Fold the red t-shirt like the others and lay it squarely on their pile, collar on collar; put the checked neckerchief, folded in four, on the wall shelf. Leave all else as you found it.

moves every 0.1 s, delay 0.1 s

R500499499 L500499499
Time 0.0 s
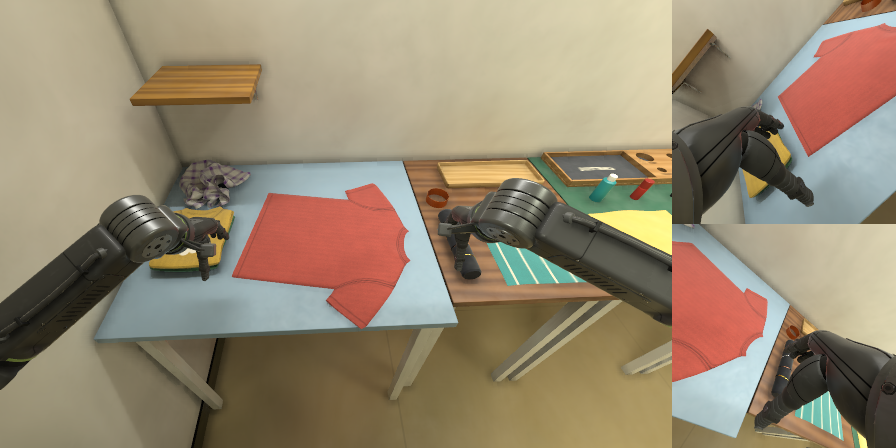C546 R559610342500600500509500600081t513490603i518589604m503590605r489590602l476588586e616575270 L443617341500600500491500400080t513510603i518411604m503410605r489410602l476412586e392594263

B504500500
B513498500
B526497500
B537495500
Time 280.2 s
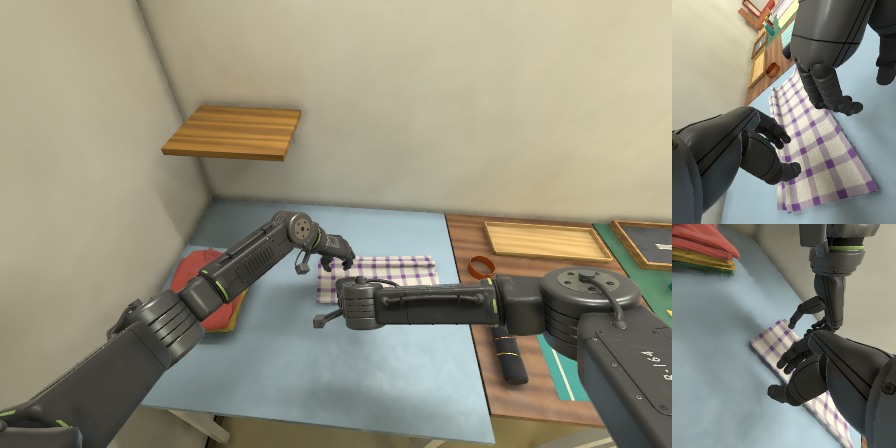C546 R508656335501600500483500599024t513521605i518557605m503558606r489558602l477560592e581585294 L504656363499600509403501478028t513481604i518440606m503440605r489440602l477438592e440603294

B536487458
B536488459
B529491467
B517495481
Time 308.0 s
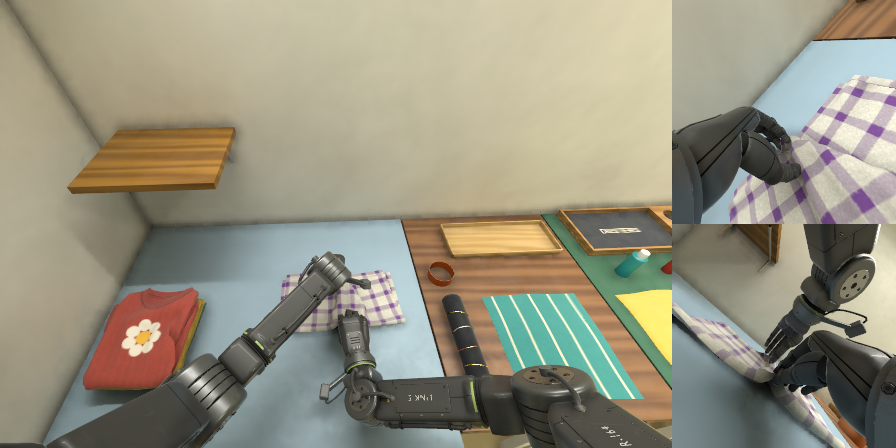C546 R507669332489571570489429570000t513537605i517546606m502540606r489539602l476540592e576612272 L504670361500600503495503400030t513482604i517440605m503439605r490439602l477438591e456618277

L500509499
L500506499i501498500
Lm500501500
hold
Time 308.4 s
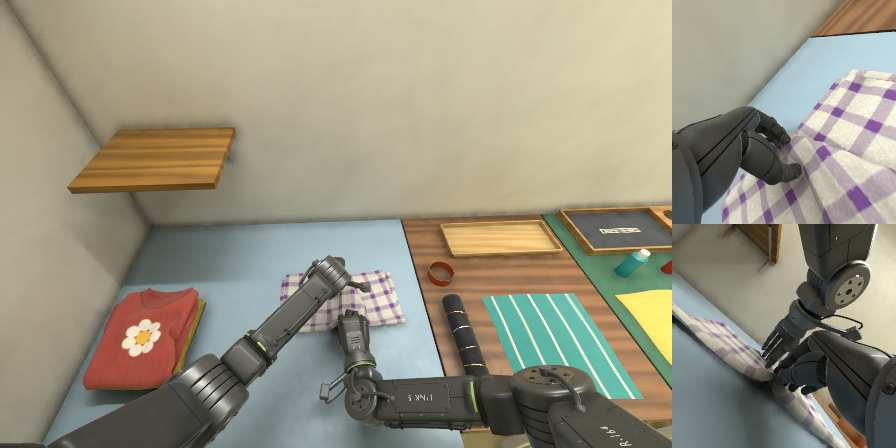C546 R507669332489571570489429570000t513537605i517546606m502540606r489539602l476540592e576612272 L504672361500600503495503400030t513482604i518440605m503439605r490439602l477438591e457618277

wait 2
L500500500t500501500i499496500m500499499r500499500l500498500
R500500499499500500500t502521491i500488495m502496497r500502500l500503500e502503496 L500500501t500508500i499490500m500493499r500493500l500493500
Rt501504497i501499498m501505498r500507500l499509501e502504493 L500500502t500515500i499482500m500485499r500488500l500487500
R500501499498500500500t500488499i500509499m502510498r500515500l499517501 L500500503501500500500t500519500i499475499m500479499r500485500l501487499
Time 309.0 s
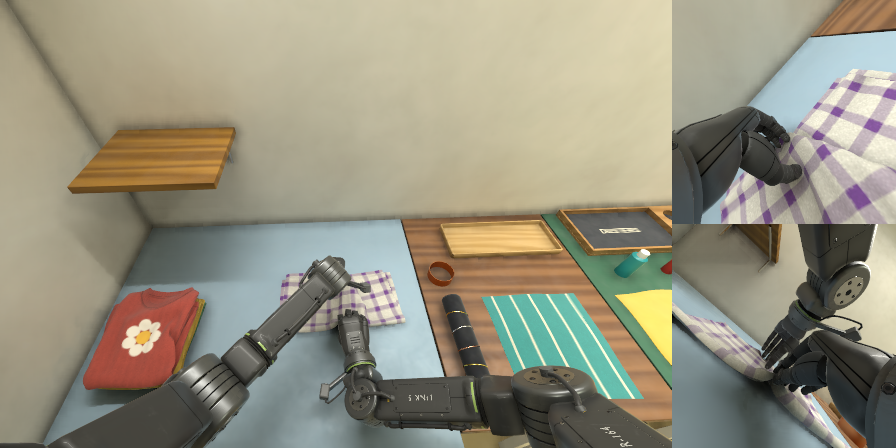C546 R507669332489571569489430570000t513537605i518546606m502541606r489539602l477541592e576612272 L504672361500600503495503400037t513485604i518437605m503435605r490435602l477433592e457618277

R500501499497500499500t499484499i500513500m501514500r500516500l500517500 L500500503t500519499i499474498m501480498r500487500l501491498
R500501499497500499500t499483499i499511499m501514500 L500500503t500515498i500477496m501485498
R500501500497500499500t500491500i500505500m500508501r500507500l501505499 L499500503t500511498l500497499
R499501500497500500500t500497500m500503500 L499499503501500500500t500501500i500497500m500499501r500501500
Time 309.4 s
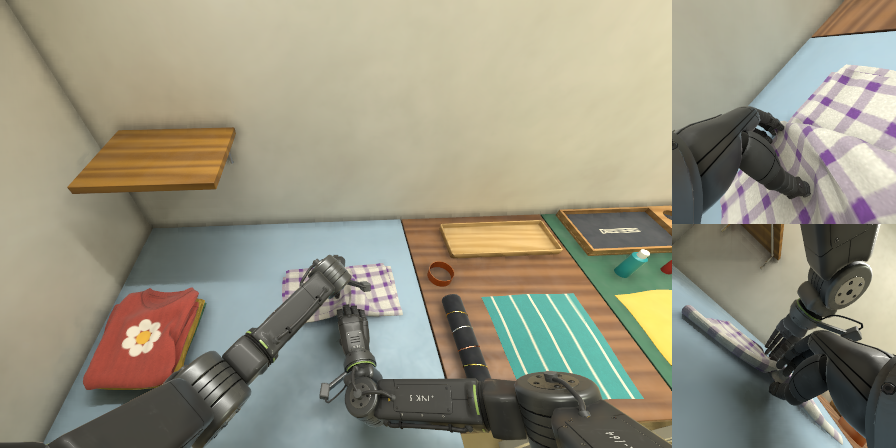C546 R507670332489573567488432572022t512523604i518558605m503556605r489556602l476558592e576613271 L504673362500600504495504400080t513505604i517412604m503411603r489421602l478422590e458618277

R499501500497500500500i500499500 L500499503t500487502i500510503m500508502r500503500l499501501
R500501499497500500500 L500498503t501476502i500517504m500512503
R500501499497500499500 L500499502501500500500t501473500i500518502m500512501
R500501500497500499500 L500500502i500512501
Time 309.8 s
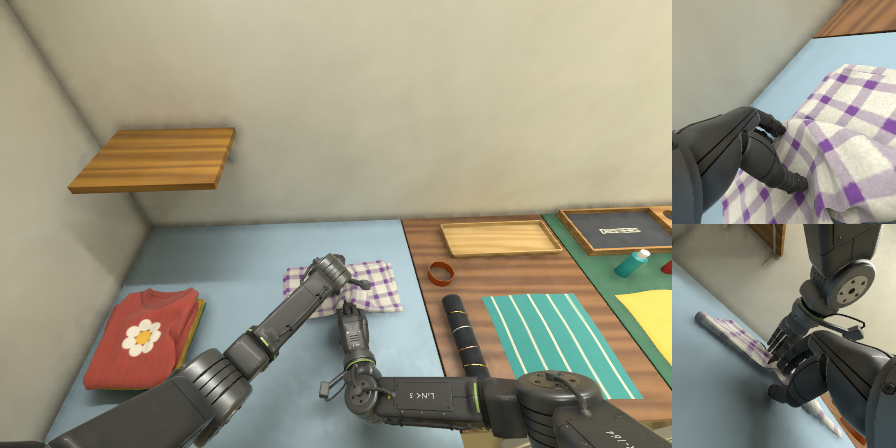C546 R507670332490575565488434575023t513522604i518557605m503557605r489558602l476559592e577613271 L504672364500600504495504400060t513493605i517422606m503419605r490423602l476422591e458617278

R500501500497500499500 L500500503t501486497i500511498m500510499r500505500l500504501
R500501500497500500500 L500500503501500500500t500494498i500509499m500511500r500510500l500510501
R500501500497500500500 L500499503t500499499r500513500l500512501
R500501500t500498501 L500499502501500500500m500507500r500512500l500511500
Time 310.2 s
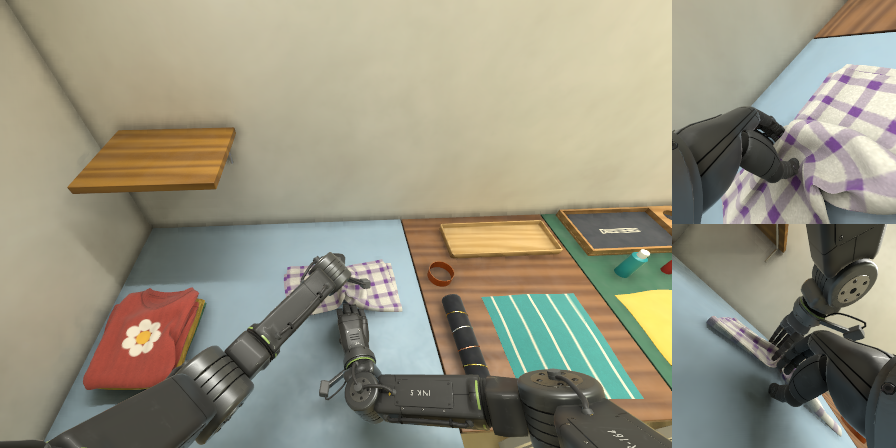C546 R507671332490578562488437577021t513523604i518557605m503557605r489558602l476559592e577612271 L504673365500600505495505400030t513476603i517436605m503431605r490430602l477429592e458617279

Rt500497501 L500499501501500500500t500502501i500502500r500509500l500508500
Lt499510501i500497500m500501500r500498500l500498500
Rt499496501 Lt499515501i500491500m500494500r500491500l500489500
Rt499495501 Lt499519501i500485500m500488500r500484500l500485499
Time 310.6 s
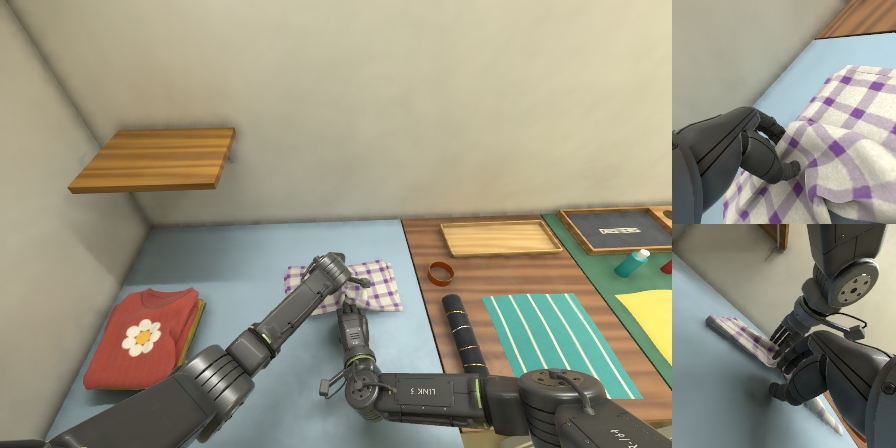C546 R507671332490579561488438578021t513524604i518557605m503557605r489558602l476559592e577612271 L504673366500600506495506400033t513482604i517437605m503435605r490437603l476436592e459616279

Lt500519500i500485500m500487500r500485500l501487497
Rt499494501 Lt500516499
Lt501512499
Rt499493501 Ll499497499
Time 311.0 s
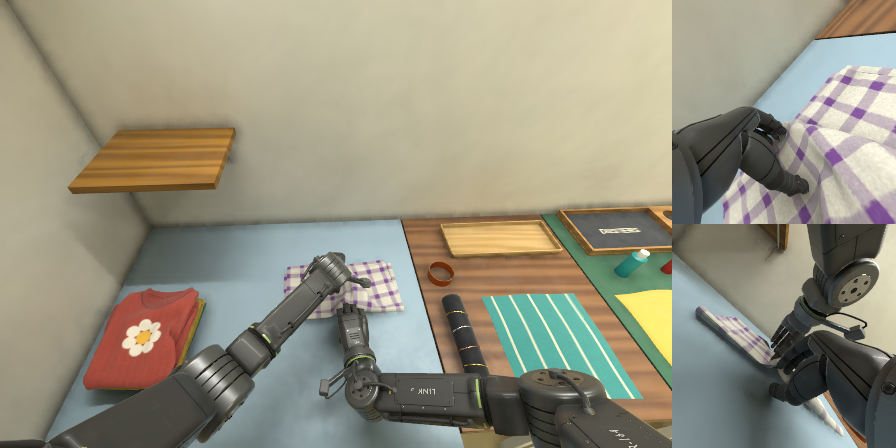C546 R507671332490579561488438578021t513524604i518557605m503557605r489558602l476559592e577612272 L504672366500600506495506400068t512502604i517422606m503421605r489421603l478423591e459616279

Lm500499500
Rt500492502 Lt500501500i500498500l499497499
Lt500499500
R500500499 Lt500498500
R500497498498500499500t500491501 L499498499t500498500i500499499
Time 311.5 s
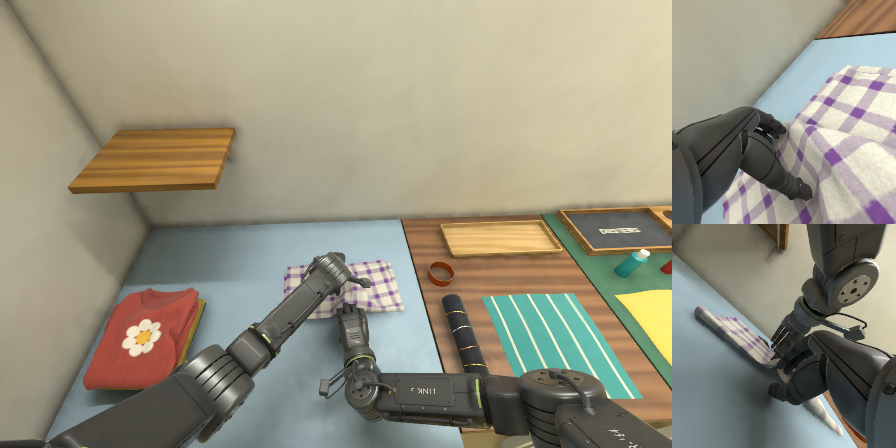C546 R507671332490579561488438578021t513524605i518557605m503557605r489558602l476559592e577612272 L504672366500600506495506400073t513506604i518420606m503420605r489420603l477420590e459616279

R501492496496500499500 L499496498t500497500
R502487495494500499500 L499494496
R503483495493500499500t499494500 L499493495t500497500m500501500
R505482496492500499500t500503499 L499492494i500500501
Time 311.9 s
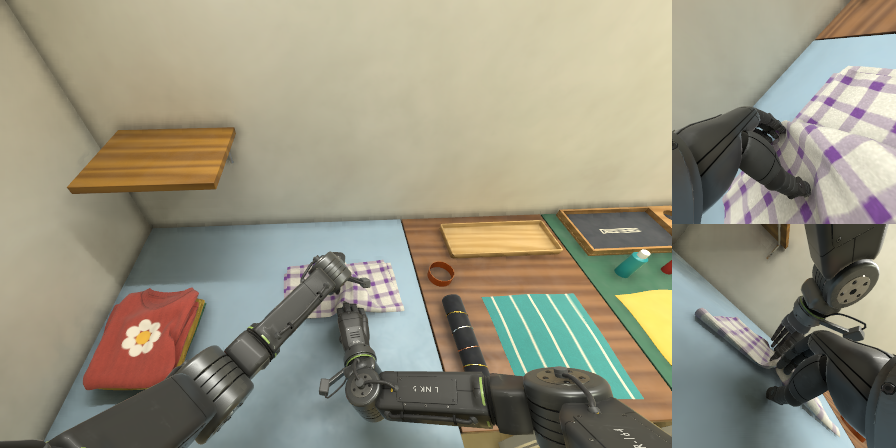C546 R508669331491581558487441580028t513516606i518557605m503557605r489558602l476559592e579611271 L504672365500600506495506400070t513503604i518420605m503419605r489420603l477419590e458617279

R507484497490500498500t500506499 L499492495
R510486499487500498500 L499492495i500501500
R514489502485500497500 L500492495e495501500
R519491505483500497500 L500493495
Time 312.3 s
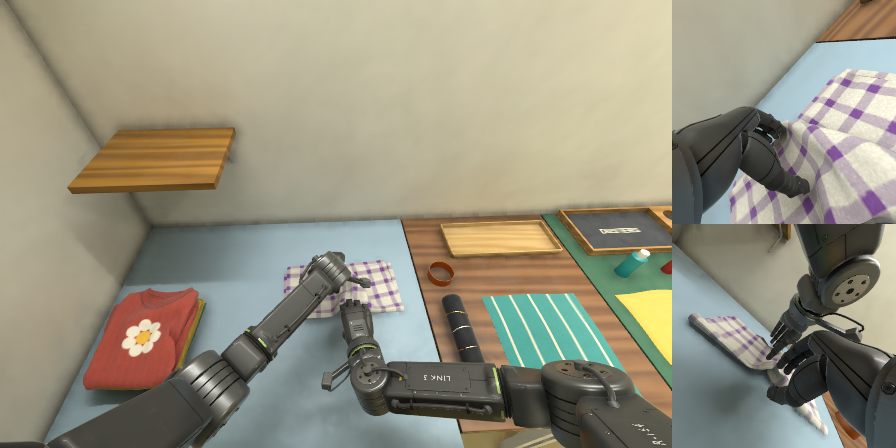C546 R510664330492587549486450586025t513520605i518557605m503557605r489558602l476559592e584608273 L504669364500600506495506400068t513501604i518420606m503420605r489420603l477419590e457618278

R525492508482500497500 L500494496
R530492510482500497500
R535493513482500497500e524470511
R538494516483500498500e524468511
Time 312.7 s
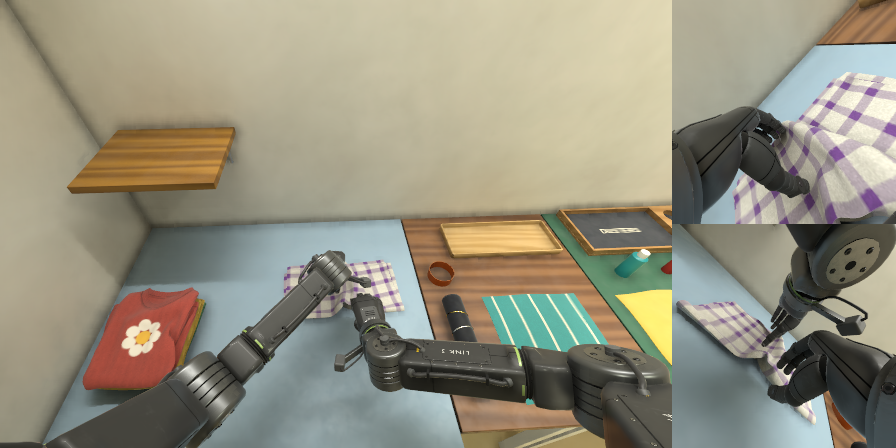C546 R517662332495595532485468594024t513521605i518557605m503557605r489558602l476559592e591601276 L504667363500600506495506400068t513501604i518421605m503420605r489420603l477419590e456618277

R541495518483500498500
R542496519484500498500
R541496519486500498500
R538497518488500498500
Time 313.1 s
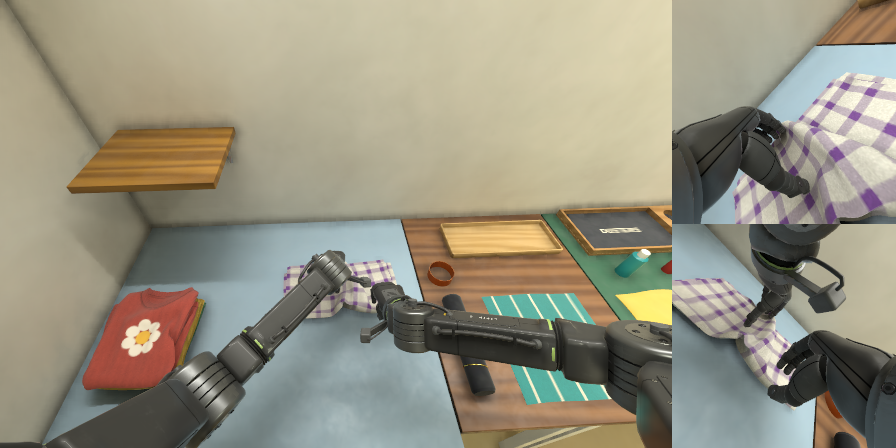C546 R530661337498599514484486598024t513521605i517557605m503557605r489558602l476559592e598591279 L504667362500600506495506400068t513501604i518421605m503420605r489420603l477419590e455618277

R533498516490500498500
R522498510493500498500
R511499505496500499500
hold
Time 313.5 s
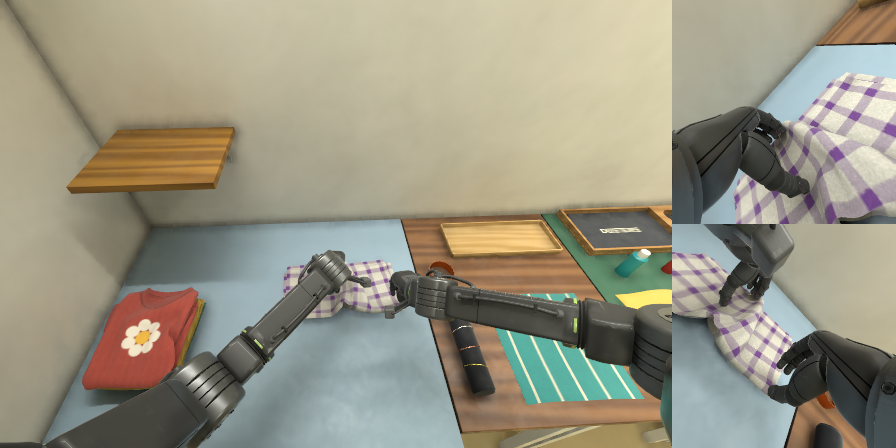C546 R540660342500600501484498599024t513521605i517557605m503557605r489558602l476559592e602585280 L504667362500600506495506400068t513501604i518421605m503420605r489420603l477419590e455618277

hold
hold
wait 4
R498499498
hold
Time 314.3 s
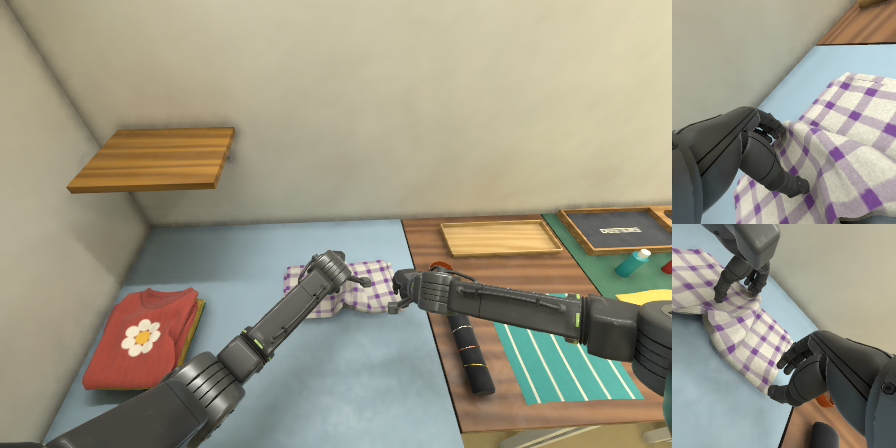C546 R542660342500600500484500599024t513521605i517557605m503557605r489558602l476559592e602584280 L504667362500600506495506400068t513501604i518421605m503420605r489420603l477419590e455618277

hold
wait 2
Li500499500m500501500
Lt500503500i499497500m500512498r500508499l500502501
Lt500506500i497494500m501530485r500530491l502519503
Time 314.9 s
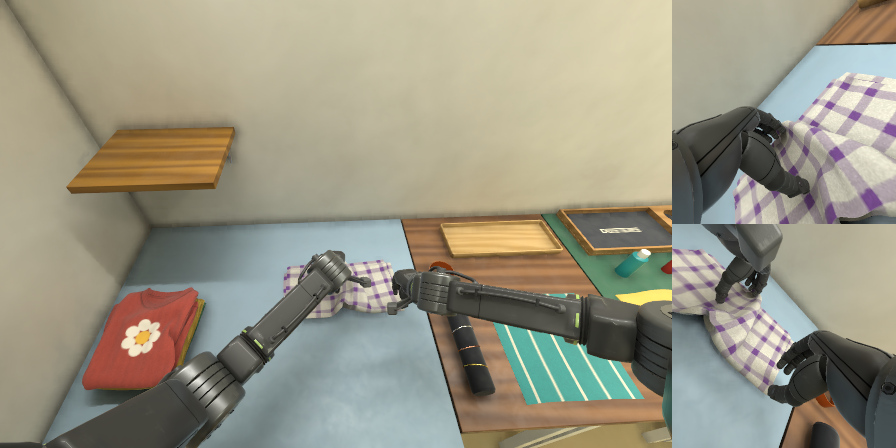C546 R541660342500600500484500599024t513521605i517557605m503557605r489558602l476559592e602584280 L504667362500600506495506400068t513501604i518420605m503421605r489420603l477419590e455618277

Lt500508499i496492499m502539467r502544471l505541492
Lt500507499i496495499m502530462r502536458l506546470
Li498497499m501514472l504529460
Ll501508469
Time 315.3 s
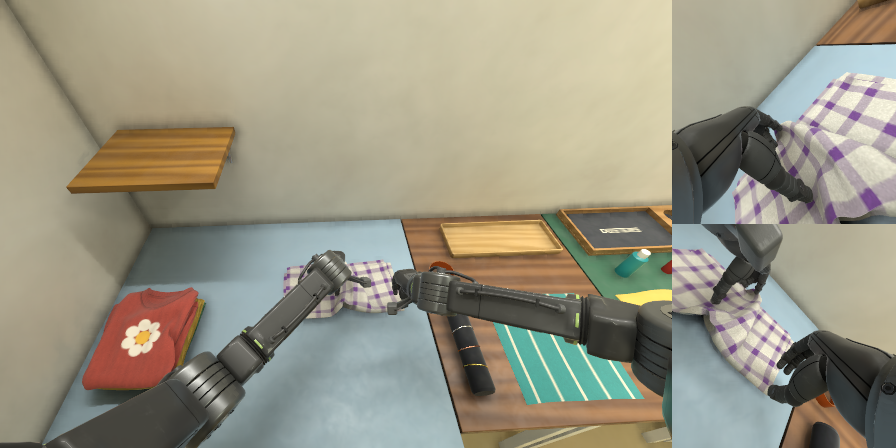C546 R541660342500600500484500599024t513521605i517557605m503557605r489558602l476559592e602584280 L504667362500600506495506400060t513509603i513412604m505462570r491466569l482466574e455618277

Ll500499488
Lr500500498l500499497
Lr500500498l501500498
hold
Lr500500498
Ll500500499
hold
Lr500500499
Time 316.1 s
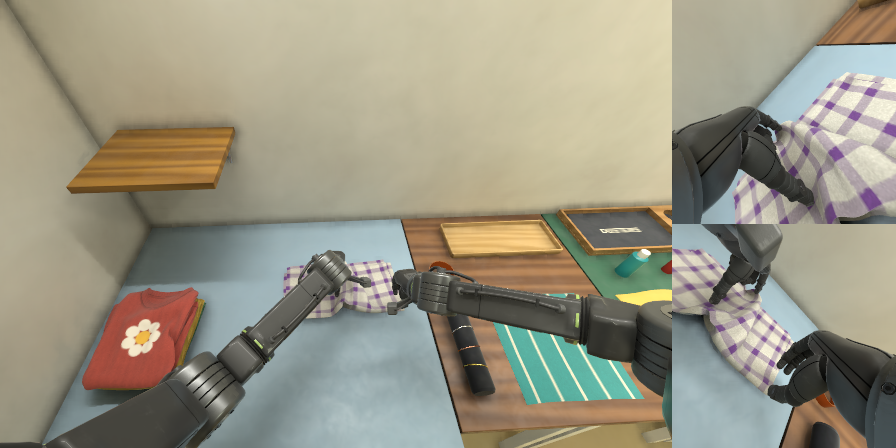C546 R541660342500600500484500599024t513521605i517557605m503557605r489558602l476559592e602584280 L504667362500600506495506400060t513511603i513411604m505463563r491467557l482468550e455618277

Lt500494501i500505501l500499500
L499495498t500488501i500512501
L498490498t500484501i500516501r500499499
L497484497t500486500i500514500
L497481497t500487500i500513500
L496480496t500486500i500513500
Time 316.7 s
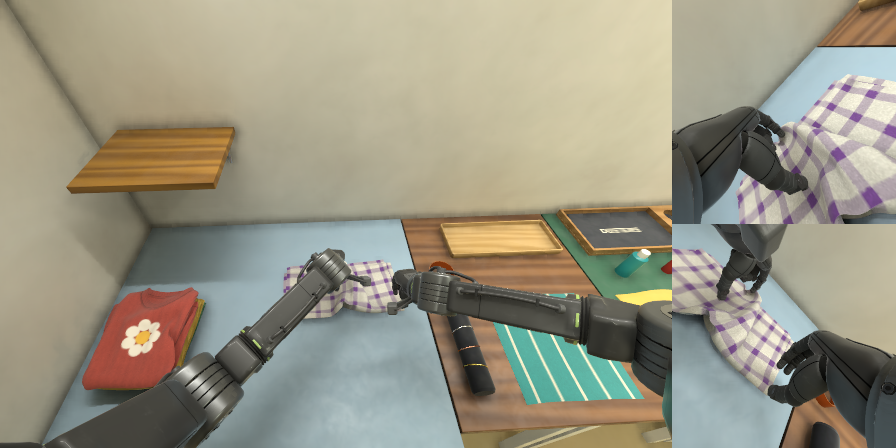C546 R541660342500600500484500599024t513521605i517557605m503557605r489558602l476559592e602584280 L504665362500600506495506400038t513496604i513427605m505463563r491466556l482467550e454618277

L494482495t500490500
L492486493500499500500i500504500m500500499l500500499
L491491492t500502500
L489496490499498500500t500498500i500503500
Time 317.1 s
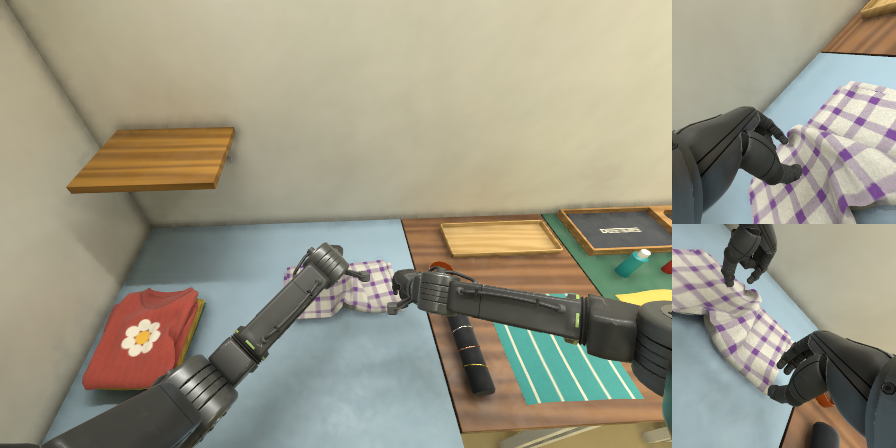C546 R541660342500600500484500599024t513521605i517557605m503557605r489558602l476559592e602584280 L502659361500600506495506400019t513483604i513439605m505464563r491466555l482467550e452619276

L487498488498497500500t500497500
L484500484498496500500
L481500482498496500500t500496499i500504499
L479500479499496500500t501489497i501512497m500500498r500500498l500500499
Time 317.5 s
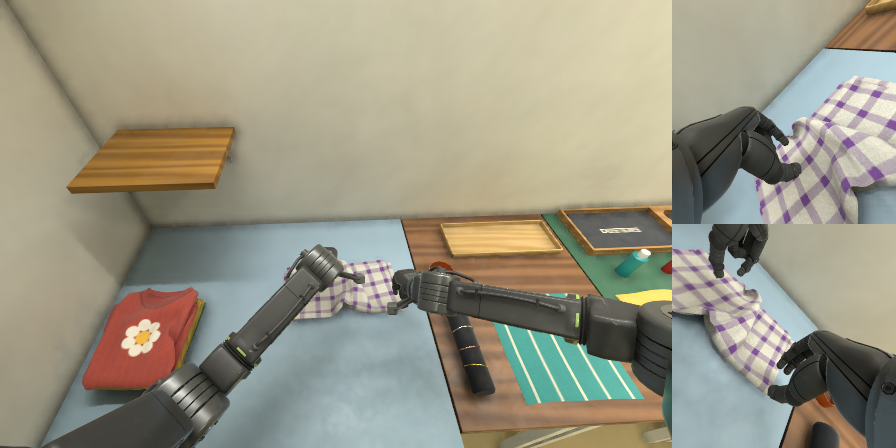C546 R541660342500600500484500599024t513521605i517557605m503557605r489558602l476559592e602584280 L498658357500600505498505400016t513481604i513441605m505464562r491466555l482467550e449620273

L477500477499496500500t500501500i500499500m500500501r500501500l500500501
L474500475498496500500t500495499i500504499m501500500r500500499l501500500
L473501473498496500500t499504502i499494502m500500502r500500501l501500501
L472501472498497500500i499497501e475504479
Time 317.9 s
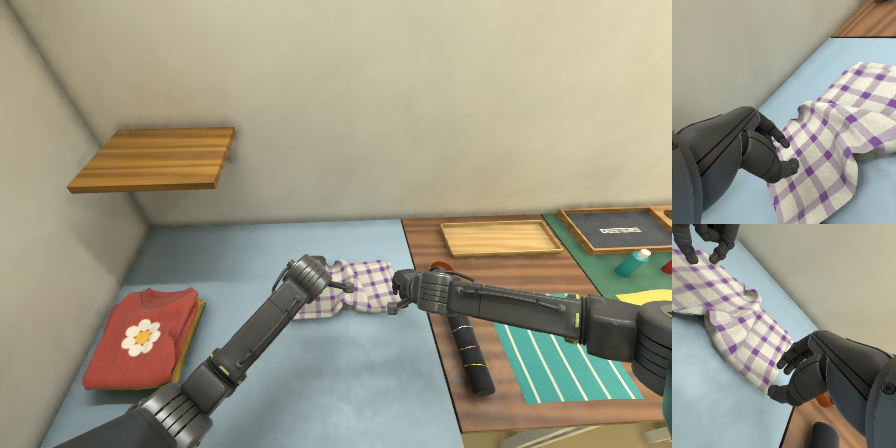C546 R541660342500600500484500599024t513521605i517557605m503557605r489558602l476559592e602584280 L492659351500600503502503400010t513477603i514445604m505464562r492467555l482467550e444623267

L472502472498497500500e474503478
L473502473498497500500e475502479
L474502474
L476502475499497500500
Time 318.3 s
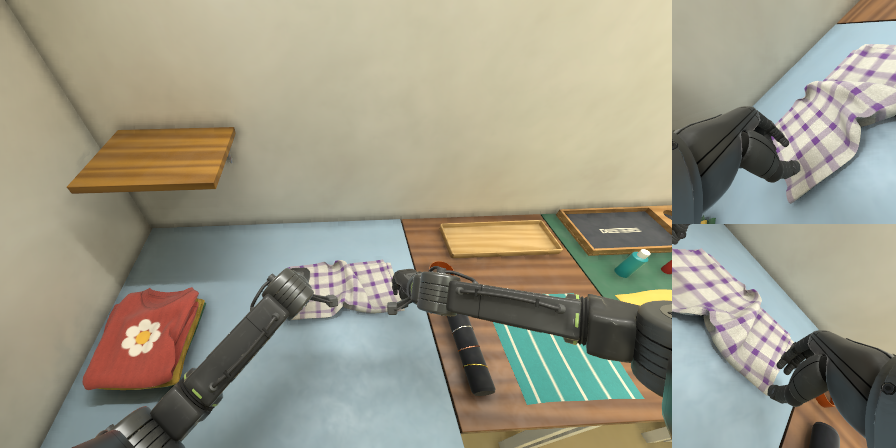C546 R541660342500600500484500599024t513521605i517557605m503557605r489558602l476559592e602584280 L483659342500600501506501400013t513479605i513443605m505464563r492466555l482467550e436624260

L478502477
L484501483499498500500
hold
hold
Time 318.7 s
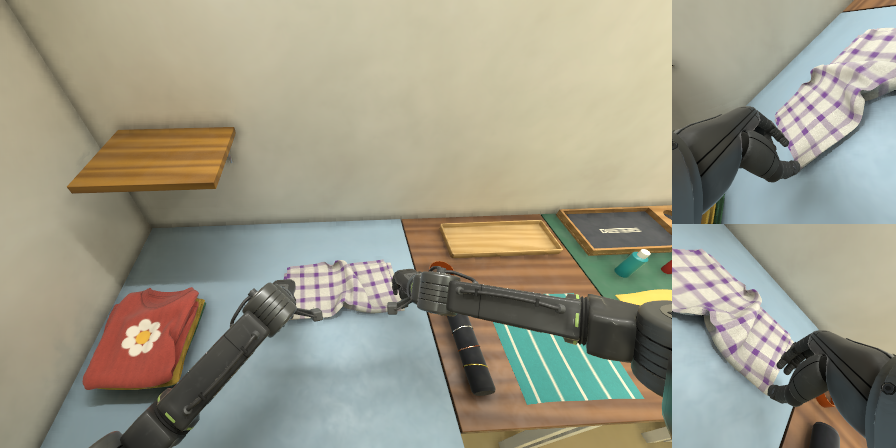C546 R541660342500600500484500599024t513521605i517557605m503557605r489558602l476559592e602584280 L476660335500600501508501400013t513479605i513443605m505464563r492466555l482467550e429625253

hold
hold
R500503500 L500503501
R499506501 L501506502
R498510502 L502510504
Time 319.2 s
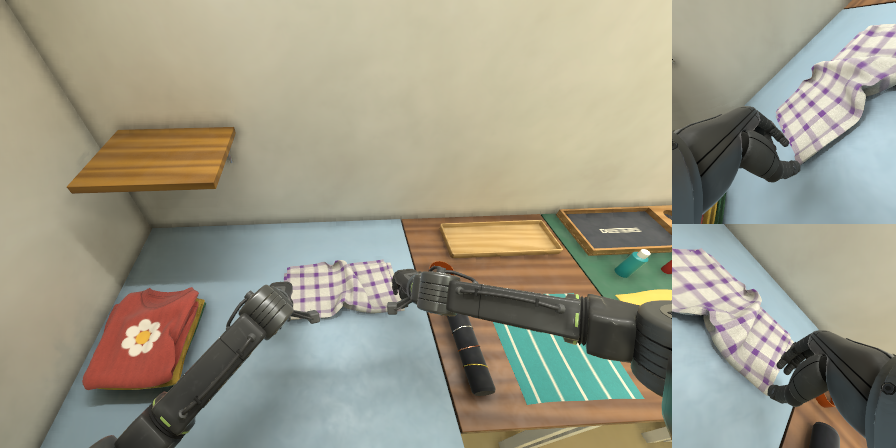C546 R541660342500600500484500599024t513521605i517557605m503557605r489558602l476559592e602584280 L475660334500600500509500400013t513479605i513443605m505464563r492466555l482467550e429625252

R498513503 L503513504500499500500
R498514503 L503515504
R498515502e491506503 L503515504
R498514501 L502515503
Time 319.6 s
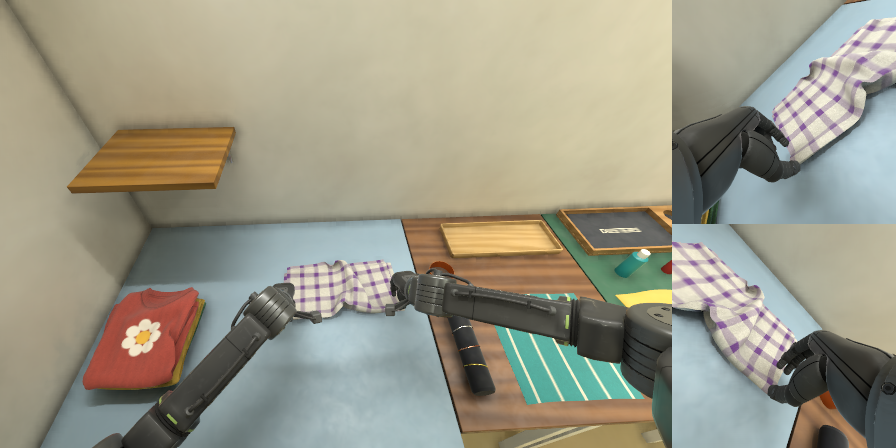C546 R541664344500600500484500599024t513521605i517557605m503557605r489558602l476559592e600587281 L476664336500600500510500400013t513479605i513443605m505464563r492466555l482467550e430625253

R500514500 L501514501
R500513500 L500513500500499500500
R500512499 L500512499
R500510499 L499511499
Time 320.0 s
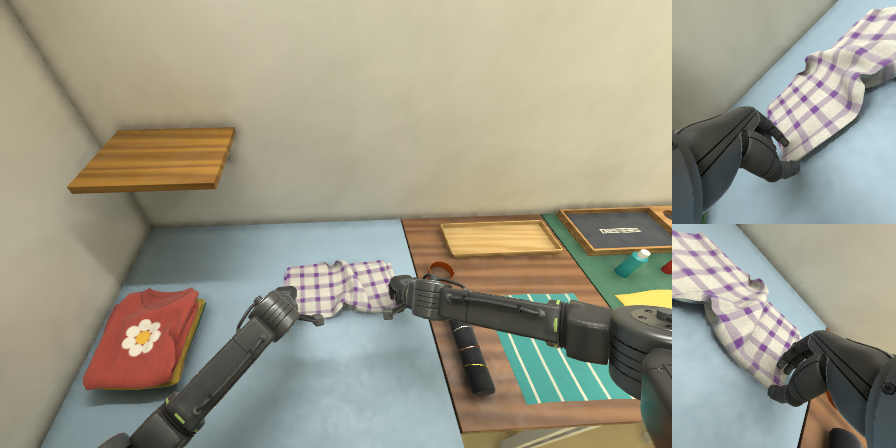C546 R541669344500600500484500599024t513521605i517557605m503557605r489558602l476559592e598589281 L476669337500600500510500400013t513479605i513443605m505464563r492466555l482467550e432625253

R500507499 L500508499
R499504499 L500505499
hold
hold
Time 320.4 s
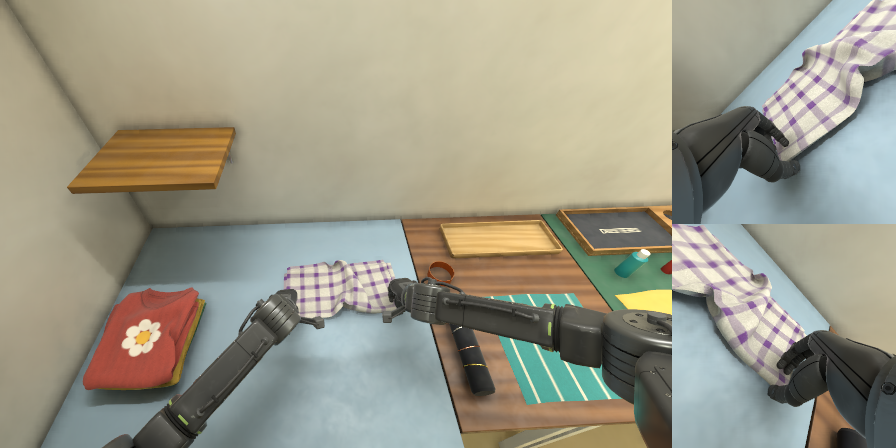C546 R541672344500600500484500599024t513521605i517557605m503557605r489558602l476559592e597590281 L476672337500600500511500401013t513479605i513443605m505464563r492466555l482467550e433626253

R500500499
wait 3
Rt500503500i500497500m500497500r500497500l500497500 Lt500496500i500503500
Rt500505500i500495500m500495500r500495500l500495500 Lt500493500i500505500
Rt500505500i500495500m500495500r500495500l501495500 Li500505500
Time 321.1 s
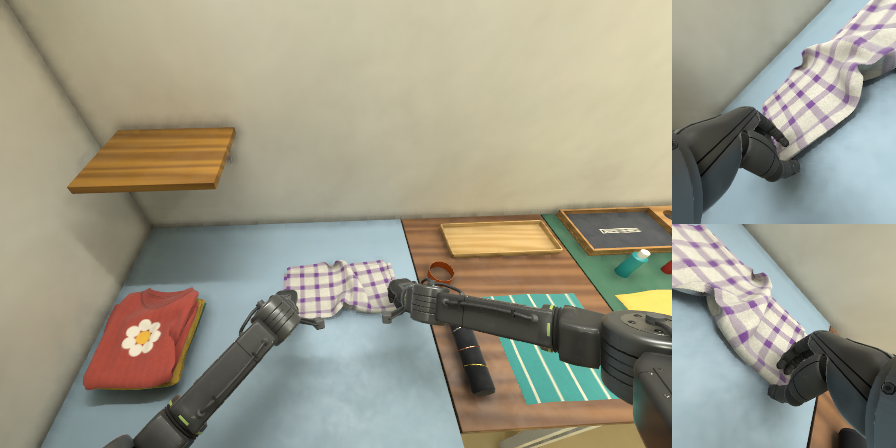C546 R541672344500600500484500599021t513522605i517556605m503556605r489557602l476558592e596591281 L476672337500600500511500401011t513477605i513444605m505464563r492466555l482467550e433626253

Rt500505500i500495500m500495500r500495500l501495500 Lt500494500i500505500
Rt500505500i500495500m500495500r500495500l500495500 Lt500495500i500505500
Rt500505500i500495500m500495500r500495500l500495500 Lt500495500i501505500
Rt500505500i500495500m500494500r500494500l500495500 Lt500494500i501506500
